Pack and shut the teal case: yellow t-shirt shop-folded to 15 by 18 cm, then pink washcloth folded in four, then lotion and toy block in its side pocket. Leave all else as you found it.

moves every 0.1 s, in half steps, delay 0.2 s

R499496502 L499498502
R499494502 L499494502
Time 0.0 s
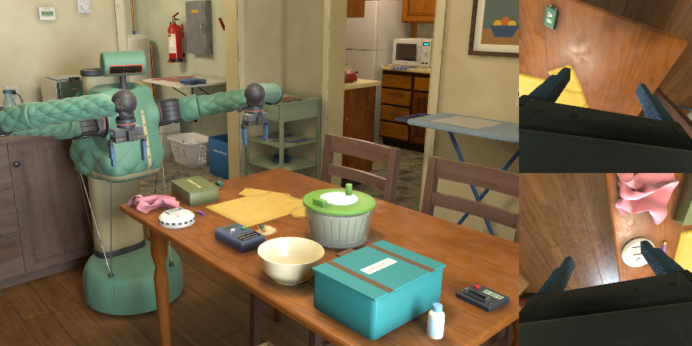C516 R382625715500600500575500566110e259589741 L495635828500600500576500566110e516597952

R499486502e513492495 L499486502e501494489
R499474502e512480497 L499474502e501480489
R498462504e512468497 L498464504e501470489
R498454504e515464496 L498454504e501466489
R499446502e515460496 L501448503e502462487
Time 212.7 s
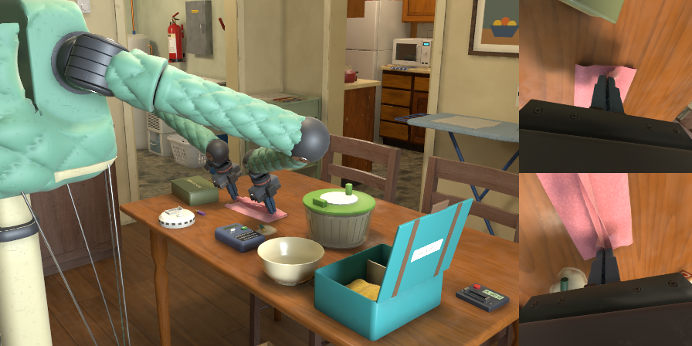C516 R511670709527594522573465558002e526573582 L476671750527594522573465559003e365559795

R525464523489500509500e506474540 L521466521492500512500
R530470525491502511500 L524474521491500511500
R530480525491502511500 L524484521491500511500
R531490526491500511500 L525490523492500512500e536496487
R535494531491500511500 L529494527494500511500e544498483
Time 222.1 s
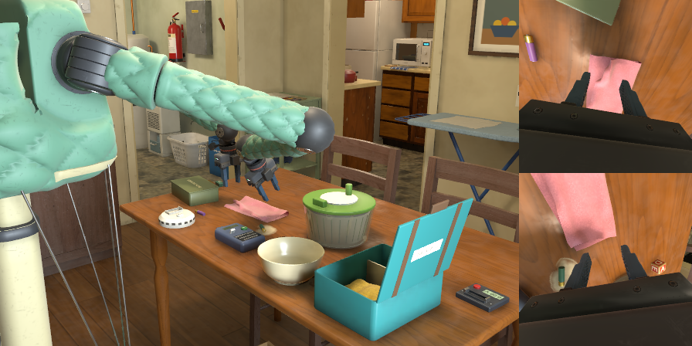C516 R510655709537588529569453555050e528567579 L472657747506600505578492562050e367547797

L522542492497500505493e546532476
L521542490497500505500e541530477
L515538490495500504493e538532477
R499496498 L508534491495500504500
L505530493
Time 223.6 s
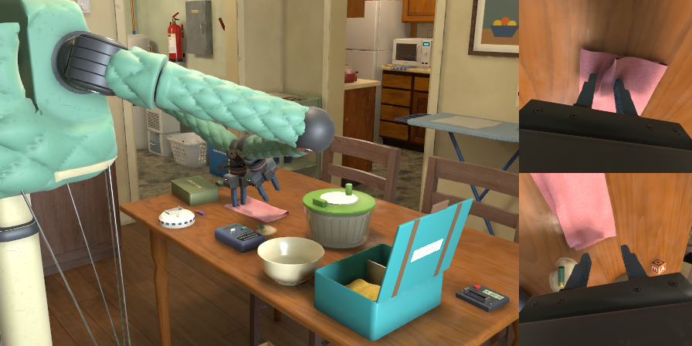C516 R510655709537588529569453555050e528567579 L478678744500600500578500562030e378560790

hold
hold
L499496498500500500497
hold
hold
hold
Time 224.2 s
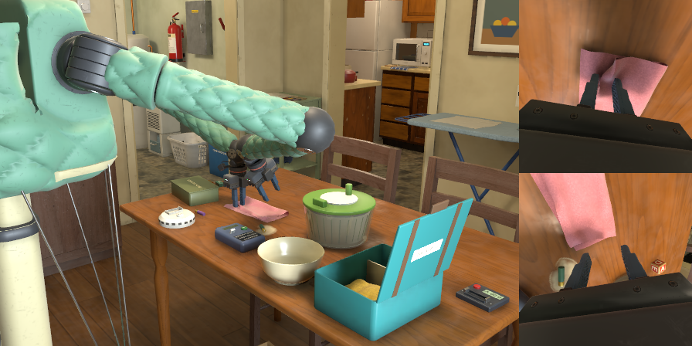C516 R510655709537588529569453555050e528567579 L478678744500600500578500562024e378560790

L500498500500500500497
hold
L498498501500500500497
L497496500
hold
hold
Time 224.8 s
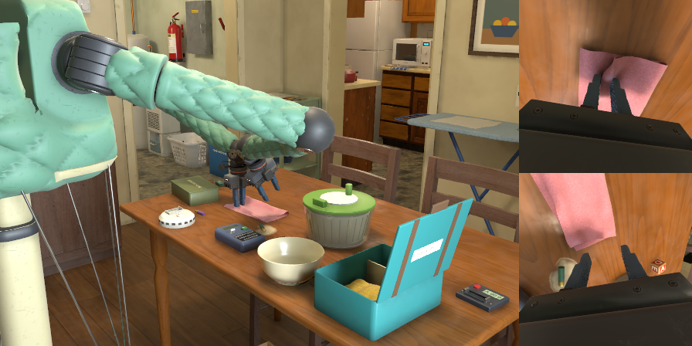C516 R510655709537588529569453555050e528567579 L479678744500600500578500562018e378560790

L497498500500500500497
L498498501
L500498500500500500497
hold
L500496500
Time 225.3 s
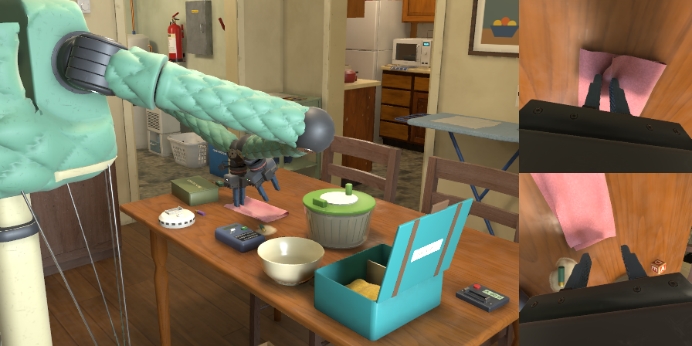C516 R510655709537588529569453555050e528567579 L479678744500600500578500562012e378560789

L498496501
hold
L497498500502500499497
L497498500502500499507
L497498500500500500497
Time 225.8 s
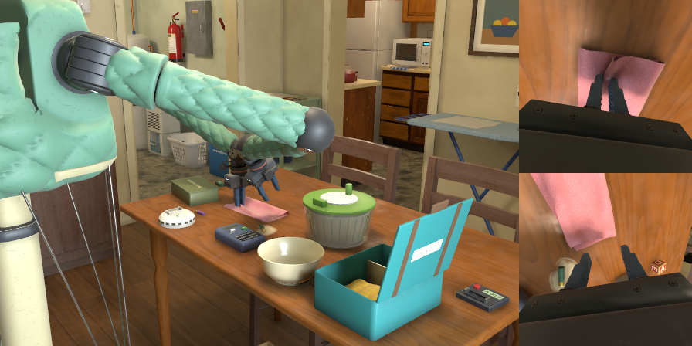C516 R510655709537588529569453555050e528567579 L479678744500600500578500562008e378560789

hold
hold
L499498498
hold
hold
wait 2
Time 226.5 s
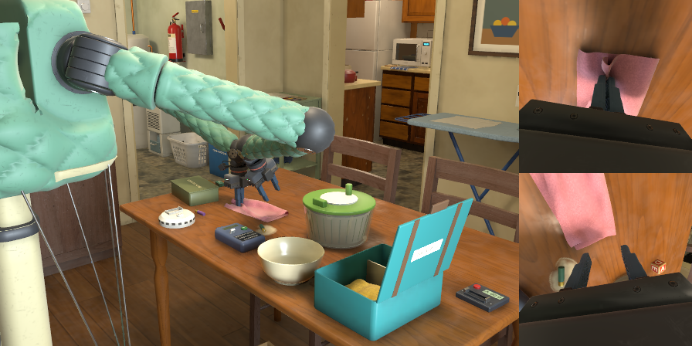C516 R510655709537588529569453555050e528567579 L479678744500600500578500562003e378560789

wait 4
L497494500495500504500
L497488500492500509500
L498484501488500516500
L499480498483500520500e529504485
L499482498482500521500
L499484498481500524500
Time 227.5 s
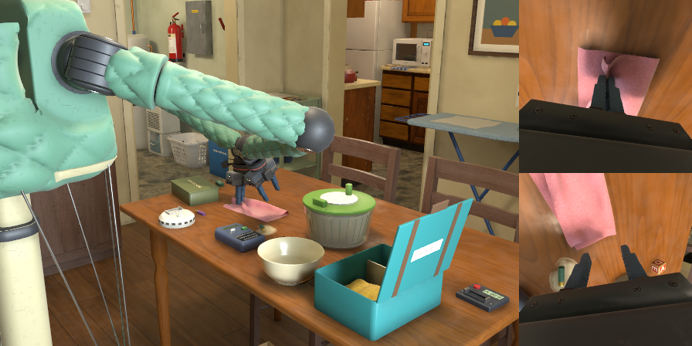C516 R510655709537588529569453555050e528567579 L479675744489599492578514562003e380560788

L495488497481500524500
L496488495481500524500
L496488498480500523500
L496488498482500521500
L495492497484500522500
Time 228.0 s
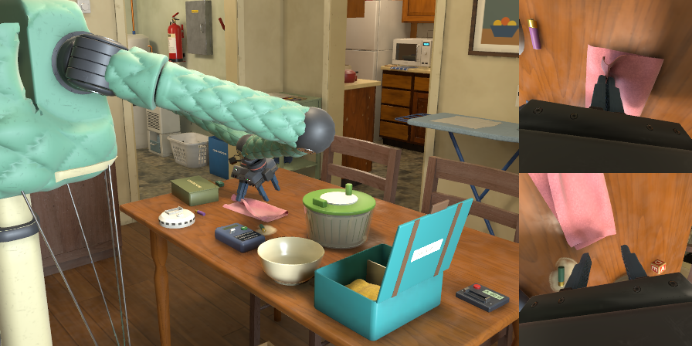C516 R510655709537588529569453555050e528567579 L479672744469592475572540557003e386563785

L496492498487500519500
L496494498489500515500e534518473
L496494498492500509500
hold
L496496501498500501500
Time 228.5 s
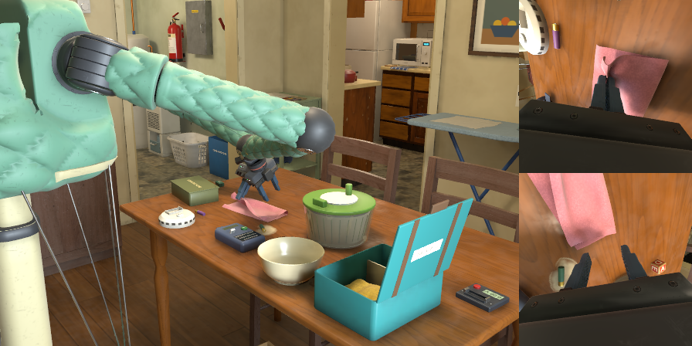C516 R510655709537588529569453555050e528567579 L478671743456582465565557551003e391566781

hold
L498498501
hold
hold
L495498497
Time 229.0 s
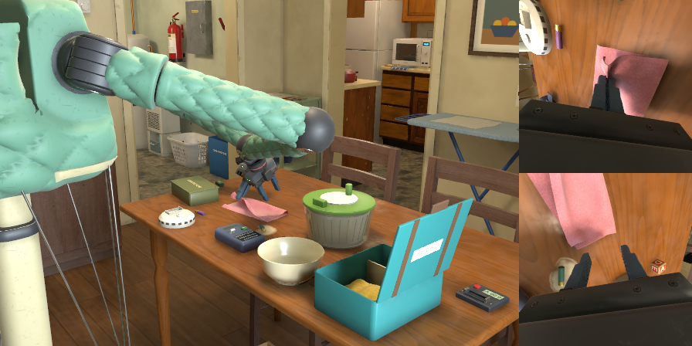C516 R510655709537588529569453555050e528567579 L478671744455582464564557551003e391567780

L493502495
L489504494
L488506492
L486506491
L488508489
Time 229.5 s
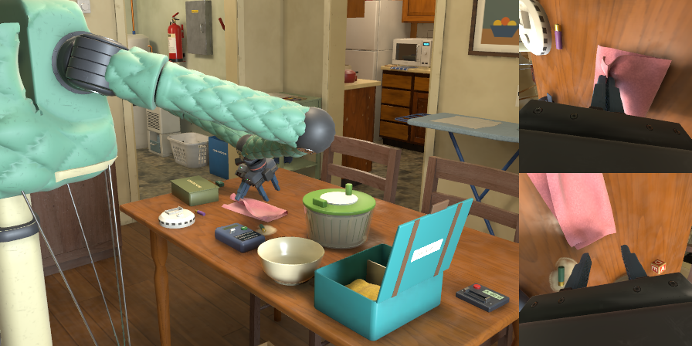C516 R510655709537588529569453555050e528567579 L477672742455582464564557551003e390567781

L488508489
L486508491
L490508495505500496500
L496508498506500492500
L500504500509500486500
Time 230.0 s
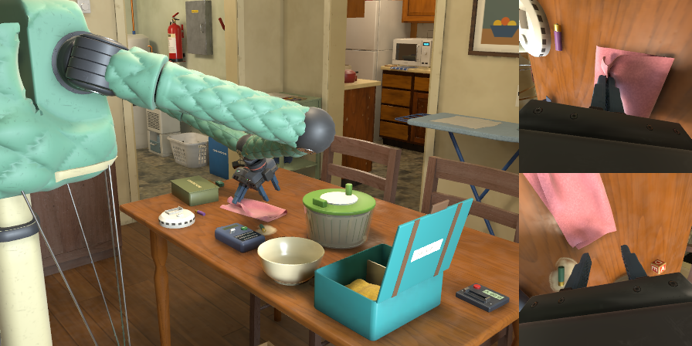C516 R510655709537588529569453555050e528567579 L474675740456583465565556552003e388569781

L501504502512500484500e500492503
L503502503512500484500
L503500503509500489500
hold
hold
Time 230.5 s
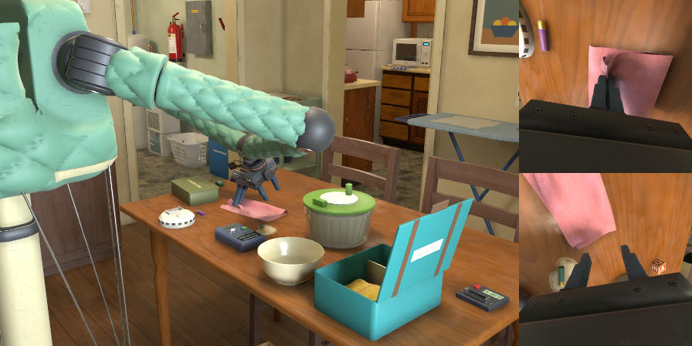C516 R510655709537588529569453555050e528567579 L475677740466590473571543556003e386566784

hold
hold
L495496497500500497511
L490492495502500499527
L485490492500500500500
L485490489500500500533
